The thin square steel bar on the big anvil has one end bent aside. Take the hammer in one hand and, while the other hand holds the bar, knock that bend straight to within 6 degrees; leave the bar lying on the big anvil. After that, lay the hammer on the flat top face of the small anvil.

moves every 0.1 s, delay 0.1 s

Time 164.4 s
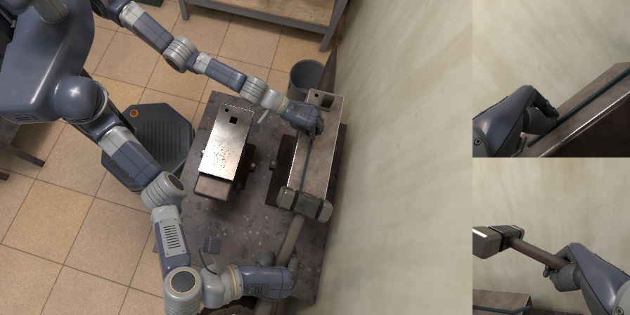C571 R528652251555563555583466455000t512552618i523544622m505541577r490536569l477536563e451678287 L559697336553582477425558532000t513459624i522451625m504449625r488450621l472447609e452687406

R497496501t503512495i497490494 L499503501
Rt507524487i504476484 L499505500
Rt508524486i504477484 L498507501
Rt508522487i504482487 L498510501t502485493i500505497m501504498r500501499
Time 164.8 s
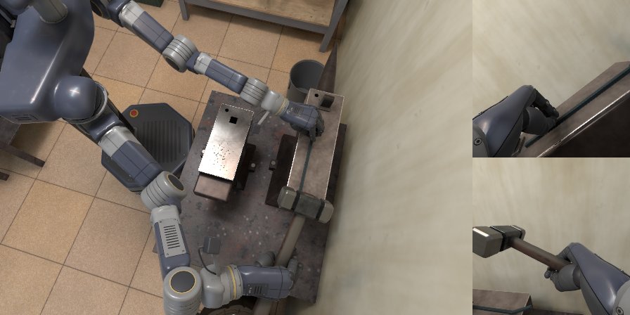C571 R528652252555563555583466455000t509553618i519541619m505541577r490536569l477536563e451678287 L559698336554581477425558532000t513457623i522451625m504448625r488450621l472447609e452686406

Ri504486490 L498513502t504473485i499512493m501508496r500503498
L498512502501500501500t505472483i498514492m501509495r501503498
Lt504478488i495510494l500504500
L498510504t501489495i497508496m500508496r500500501
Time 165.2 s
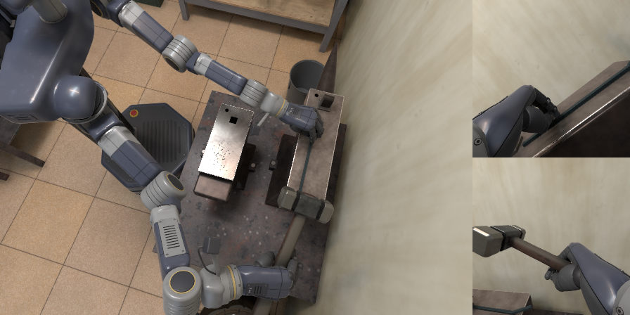C571 R528652251555563555583466455000t509553618i519540618m505541577r490536569l477536563e451678287 L559700335554581477426559532000t514444617i522452624m504447625r488453620l472448609e452686405

Rt510523487i503486490 Lt502495498i499507497m500506497r499498501
Lt500499500i495504498
L498506503t500503502i496502499m501502499
L499503503t501508505i498501501m501500500r500499501
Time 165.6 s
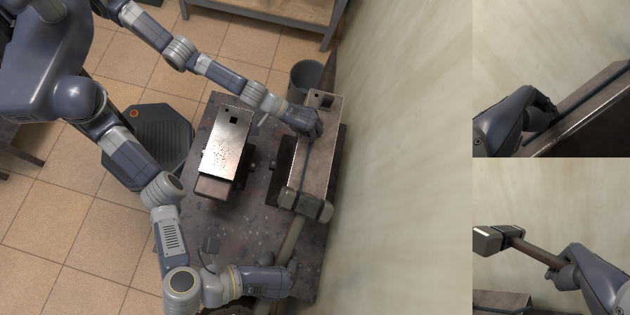C571 R528652251555563555583466455000t509554618i519540618m505542577r490536569l477536563e451678287 L559700335554581477426559532000t514442617i523452624m503450624r488451620l472451609e452686405

Rm501500495 L499498503t500509504i499500501r500498501l500499500
L499493503t500514504i500498501m500498500r500496501l500495500
L499489502t499519505i501494502m500494501r500493500l500492500
L498487501t499521505i501492502m500493501r500493500l500490500
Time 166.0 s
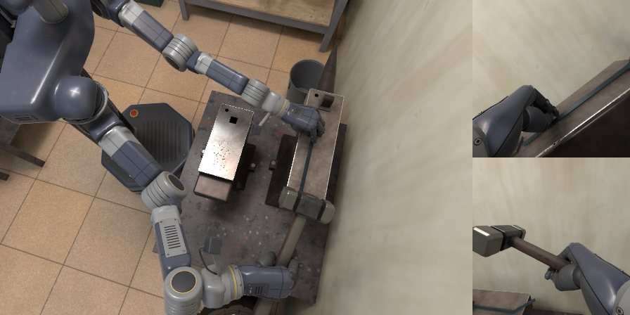C571 R528652251555563555583466455000t510554618i519540618m506542578r490536569l477536563e451678287 L560699335553582478425557532000t514445618i523449626m504450624r488448621l472448609e453684405

L495491502500501500500t498523505i502490502m499490502r500492500
L492498503500501501500t498525505i502486503m499490502r500493500l501493500
L493501504m499489503l500494500
Li501490502m500493501
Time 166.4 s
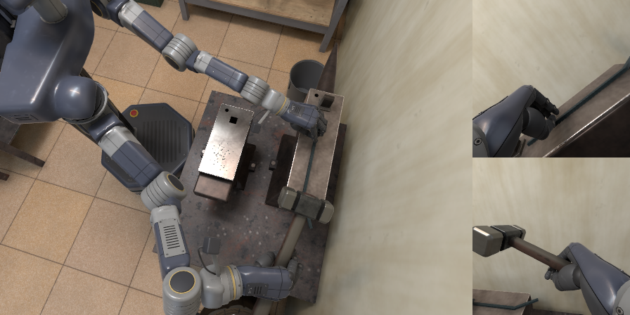C571 R528652251555563555583466455000t510554618i519540618m506542578r490536569l477536563e451678287 L559697335552582477425557533007t513463621i525441628m503442625r488438621l473438609e453684405

L497498502t500504501i499495500m501497500l500498500
Lt501500501
L497499502500501500500i498506498m501505500r500504500l500505500
L497501502t501496501i498505498m500503500r500505500
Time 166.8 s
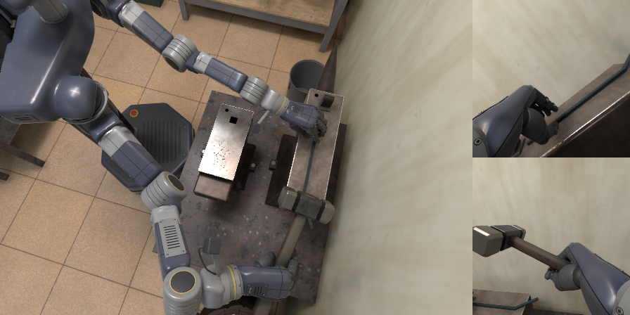C571 R528652251555563555583466455000t510554618i519540618m506542578r490536569l477536563e451678287 L559697335552582477425557533018t513470622i523438628m504437625r488437621l472435609e452685405

L498501503t502495499i499507496m500502499
L498500502t501501501i500498499m500502500
Lt501500501
Lt501500502i499496500
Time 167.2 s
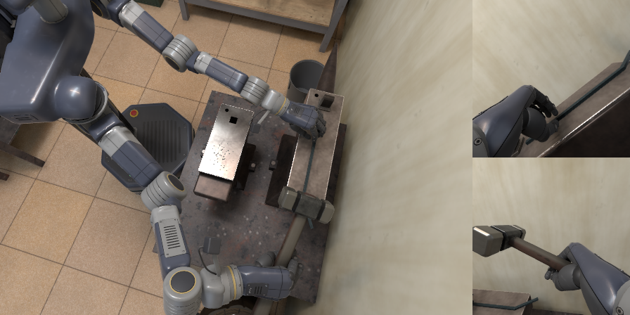C571 R528652251555563555583466455000t510554618i519540618m506542578r490536569l477536563e451678287 L559698335552583477425556534010t514468623i522445626m504441625r488442621l472440609e452685405

Lt501497501
Lt501497500i499500499
Lt501489497i500506498m500503499
Lt500498500i500500501m500500499
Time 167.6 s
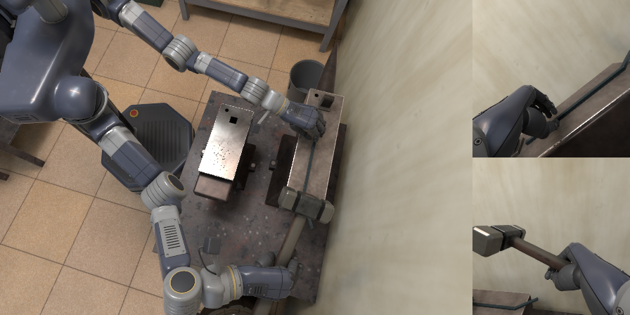C571 R528652251555563555583466455000t510554618i519540618m506542578r490536569l477536563e451678287 L559698335552583477425556534007t515465624i521443625m504443625r488442621l472440609e452685405

L497498503t500495499i500501500m500501499
L495498504t499503502i500497501m500498501
Lm500499501
Lt500503501
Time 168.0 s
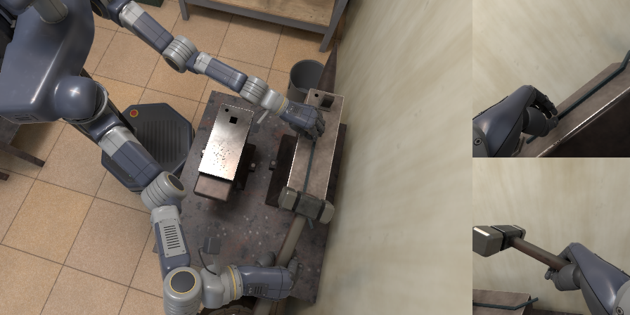C571 R528652251555563555583466455000t510554618i519540618m506542578r490536569l477536563e451678287 L558698335551583477425556534004t515462624i521444625m504443625r488442621l472440609e452686405

hold
hold
L496495503
L494492503
